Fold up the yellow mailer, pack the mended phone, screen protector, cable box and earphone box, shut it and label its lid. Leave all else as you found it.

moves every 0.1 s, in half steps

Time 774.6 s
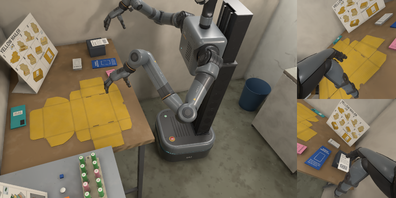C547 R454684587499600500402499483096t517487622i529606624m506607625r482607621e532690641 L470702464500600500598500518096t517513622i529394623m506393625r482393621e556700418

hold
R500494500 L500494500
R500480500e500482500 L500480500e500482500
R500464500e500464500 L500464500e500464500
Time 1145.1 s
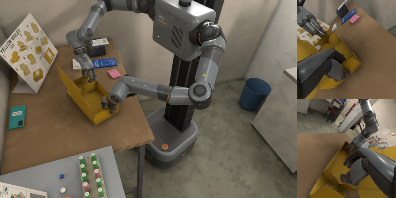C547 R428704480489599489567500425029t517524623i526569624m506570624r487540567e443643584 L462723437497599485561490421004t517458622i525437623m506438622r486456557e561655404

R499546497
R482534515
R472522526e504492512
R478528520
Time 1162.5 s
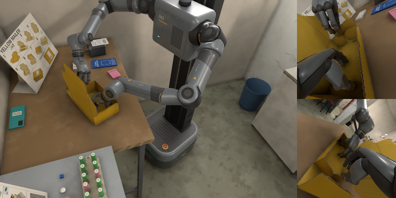C547 R420706476477594475561493421024t517525623i525566624m506566624r487542561e445647586 L446729449499600500592501461062t516494623i527415625m506415624r487460567e553666412

R497454516492526468500t500483500i502518500m500517500r500499505e508470526
R488466523493528466500t500483500i502518500m500517500r500499504 Lt501495500
R481474530493530464500t500483500i502518500m500517500r500499504 Lt501497500i500501500
R476482534491530463500t500490500 Lt501494500i500503500m500502500r500500499
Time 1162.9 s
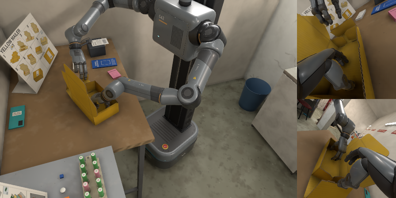C547 R418698482496596471538475411067t517504624i527588625m506588624r487541566e447641592 L446729449499600500592501461062t516493623i527415625m506415624r487460567e553665413

R473490537491528465500 Lt501492500i500504500m500504500r500500497
R470496538493528466500 Lt501493500i500502500m500503500
R468500538493530466500 Lt501494500m500502500r500500497
R466508539493530466500 Lt501495500i500499500m500501500r500500497
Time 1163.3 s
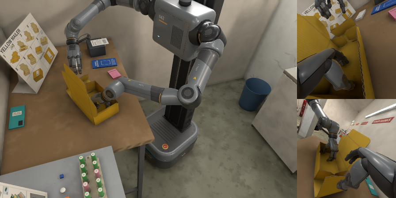C547 R413697491513592464509463408072t517502624i528590625m506591624r487540567e451639598 L446729449499600500592501461060t516493623i527418625m506416624r487460563e553665412

R464514538493528466500e511504512 Lt501496500i500498500r500499498
R462518536493528466500e509508510
R465520535493528466500e515524511 Lt500497501m500500501r500500501
R477514524495518477500e512522508 Lr500501502
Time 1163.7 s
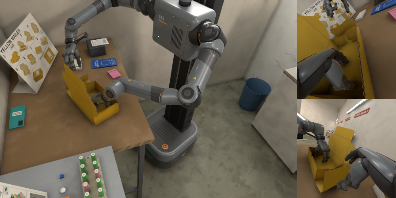C547 R407700499527585454481458411072t517502624i528590625m506591624r487540567e454642601 L446729449499600500592501461061t516494623i527417625m506416624r487459562e553666412

Re504510501
Li500499500m500499500r500500502
R497504495
R497506497500502500500t500502500i500499500m500498500
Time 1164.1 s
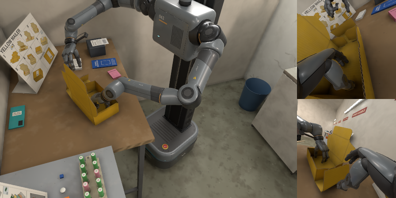C547 R406700499527584454479458412072t517502624i528590625m506591624r487540567e455644601 L446729449499600500592501462061t516493623i527416625m506416624r487459565e553665413

R490524499500516494500t500505500i500498500r500500499e512516508 Lr500500501
R485544499498534489500t500502500r500499500e519526513
R483554501496542486500i500499500 Lt501497500
R483556501496544486500
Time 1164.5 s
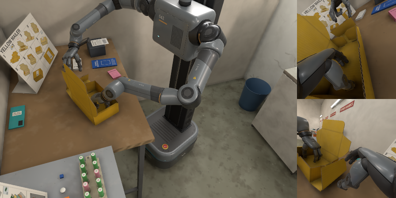C547 R403709500522581446455459421067t517505624i527589625m506589624r487540567e458647603 L446729449499600500592501462061t516494623i527416625m506416624r487460565e553665413

R485556499496546488500
R491556495496544488500r500501500
R509562480497530490500
R529560459499514497500
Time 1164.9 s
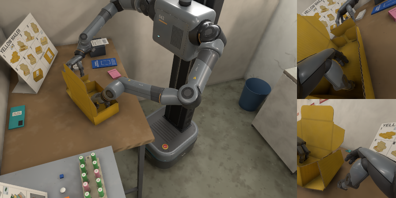C547 R404721497513578439433462437068t517505624i527589625m506589624r487540567e460651604 L446729449499600500592501461061t516494623i527416625m506416624r487460565e553665412

R540532450497504508500
R543496453497500516500
R535480465495498520500
R524476481495498521500
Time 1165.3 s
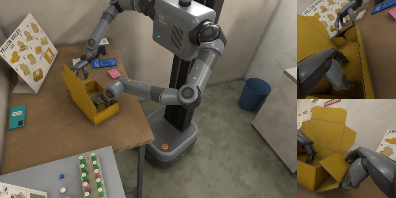C547 R412720488504577436438452438068t517505623i527589625m506590624r487541567e459652603 L446729449499600500592501461061t516494623i527416625m506416624r487460565e553665412

R520480486495498521500
R518482485495498521500
R518484483494496519500
R517486482496494518500
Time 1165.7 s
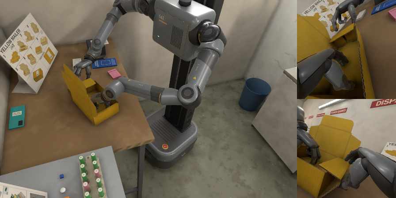C547 R416715485493574433448440439068t516505623i527589625m506589624r487541567e464657605 L446729449499600500592501461061t516494623i527416625m506416624r487460565e553665412

R517490482501494515500
R518492479504492514500
R518494477506490513500e484486492
R520496477506490513500t501498500i500502500m500502500e480484489
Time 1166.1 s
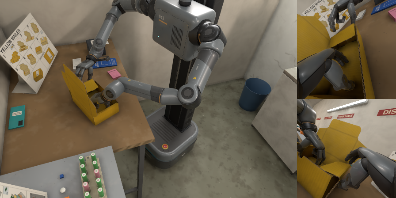C547 R420713481489575435459437434068t516504623i527589625m506589624r487541567e462655604 L446729449499600500592501461061t516494623i527416625m506416624r487460565e553665412

R513498479511486510500t502491500i501508500m500507500
R505500480518480508500t502489500i501508500m500508500
R499502483521476505500t503490500
R501504485521476505500t503494500
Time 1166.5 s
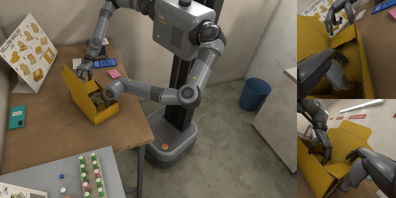C547 R422713478493582444474444421088t516492623i528597625m506597624r487541567e453645599 L446729449499600500592501461061t516494623i527416625m506416624r487460565e553665412

R503502486523478506500
R503502486523478508500t501500500i500497500m500497500
R505504491522472510500t500499500i499495500m500495500
R512508496521466513500t499500500i499493500m500493500
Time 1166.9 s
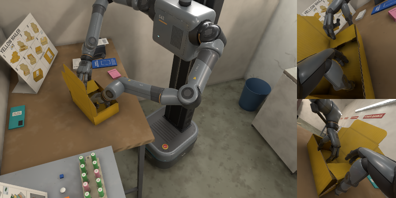C547 R424714477497590457495457410088t517489623i528593625m506594624r487541567e444632589 L446729449499600500592501461061t516494623i527416625m506416624r487460565e553665413

R513508500517464518500
R514510503511464518500i499493500m500493500
R514510503509466516500t501500500
R514508503508470515500i499493500m500494500e495498490
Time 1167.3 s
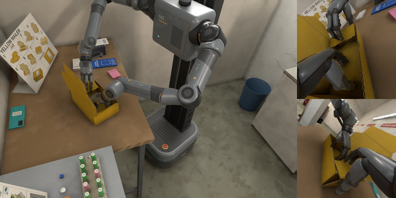C547 R427716478494593464524466409080t516489623i527585625m506586624r487541567e443631587 L446729449499600500592501461061t516494623i527416625m506416624r487460565e553665413

R511508499508472515500m500495500e493494489
R511508499508476515500i500495500m500495500
R506506500505484510500i500495500m500495500
Rt500505501i500499500m500500501
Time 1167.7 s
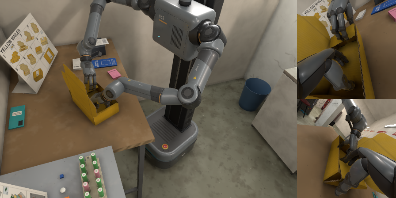C547 R429717478491594467540473413075t517489622i527580625m506581624r487541567e442630585 L446729449499600500592501461061t516494623i527416625m506416624r487460565e553665413

Rt500512503i500498500m500499500r500500499
Rr500500498
Rt500511502i500497500m500496499r500500497
Rt500508501i500497500
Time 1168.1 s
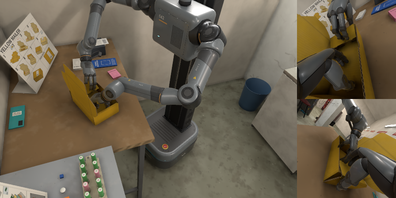C547 R429717479491594467541473413061t517500625i526577625m506578624r487541564e442630585 L446729449499600500592501461061t516494623i527416625m506416624r487460565e553665413

Rt500507500i500497499m500496499r500500498
Rt500507500i500496499m500497499r500500498
Rt500507500i500496500m500496500
Rt500509500i500496500m500496500
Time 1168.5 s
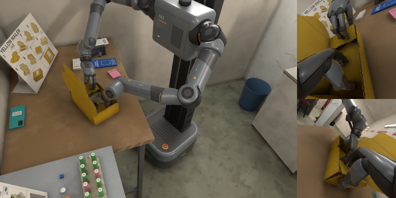C547 R429717479491594467540473413051t517506625i526573624m506574624r487541562e442630585 L446729449499600500592501461061t516494623i527416625m506416624r487460565e553665413

Rt500509500i500496500m500496500r500501499
Rt500510499i500495499m500496499
Rt501511499i500495499m500495499r500500499
Rt501512498i500494499m500494499r500500499
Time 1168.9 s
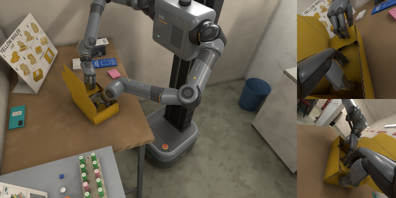C547 R429717479491594467540473413039t517512624i525567623m506568623r487541561e442630585 L446729449499600500592501461061t516494623i527416625m506416624r487460565e553665413

Rt501516498i499490499m500491499
Rt501517497i499490499m500491499r500501498
Rt501512498i499494500m500493500r500501497
Rt501508499i500499501m500498501
